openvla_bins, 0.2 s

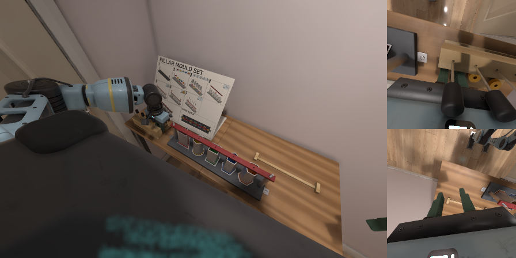R 424 212 287, 0 64 77, -100 -5 4, 38. L -170 -2 688, -1 64 77, -83 -43 35, 14. Base. Head 28 51. Camera 552, 0 -63 -77

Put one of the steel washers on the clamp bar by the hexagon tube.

128 128 128 128 128 128 88 128 124 123 129 128 128 22 128 128 128 128 128
